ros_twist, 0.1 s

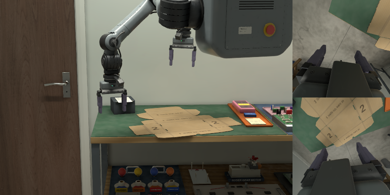R 458 38 315, -1 4 -100, -46 -89 -3, 94. L 349 405 151, 0 0 -100, 0 -100 0, 94. Base. Camera -1347 793 610, 93 -30 -23, -31 -95 0

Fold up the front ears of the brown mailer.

right_twist: {linear: {x: -0.002, y: -0.039, z: -0.047}, angular: {x: 0.08, y: 0.11, z: -1.09}}
right_gripper: {position: 0.094}
left_twist: {linear: {x: 0.000, y: 0.000, z: 0.000}, angular: {x: 0.00, y: 0.00, z: 0.00}}
left_gripper: {position: 0.094}
cmd_vel: {linear: {x: 0.000, y: 0.000}, angular: {z: 0.00}}
